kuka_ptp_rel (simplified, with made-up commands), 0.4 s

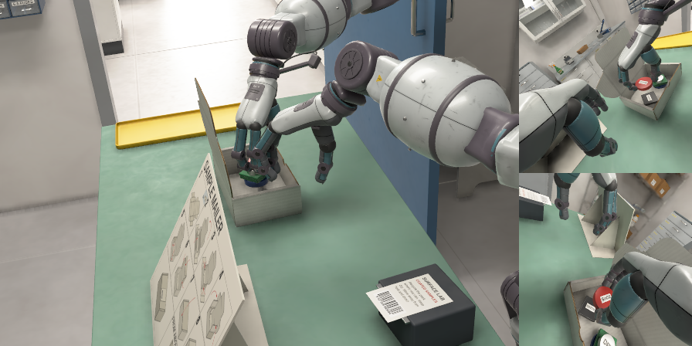R joints 55 54 -56 104 68 -56 -2, 665 -216 974, 1 1 -100, 72 69 1, 50, tips 21 21 153, 30 91 154, 5 91 154. L joints 74 37 -78 113 41 -64 49, 645 -29 1037, 8 -5 -100, -86 50 -9, 68, tips 21 -14 153, 30 -102 155, 6 -103 154. Torso joints 565. Base. Camera 952 1029 1675, -19 -85 -50, -96 27 -9

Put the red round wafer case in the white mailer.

R: PTP_REL {A1 -2.79, A2 -1.35, A3 -0.88, A4 -2.49, A5 -1.96, A6 3.28, A7 -1.37}
R: GRIP(34.7)
L: GRIP(68.0)
